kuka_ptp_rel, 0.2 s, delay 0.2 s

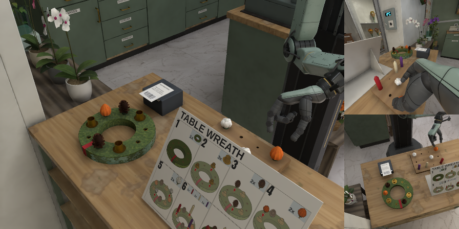R joints -56 -8 121 -54 -103 125, 445 183 140, 61 18 -77, 28 -96 0, 33, tips 19 20 149, 20 92 150, 8 52 89, -13 49 80. Torso joints 781. Camera 1199 553 810, -51 -60 -61, -75 66 -1

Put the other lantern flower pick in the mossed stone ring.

PTP_REL {A1 -0.01, A2 -0.67, A3 -2.93, A4 0.56, A5 2.13, A6 2.95}
GRIP(33.1)
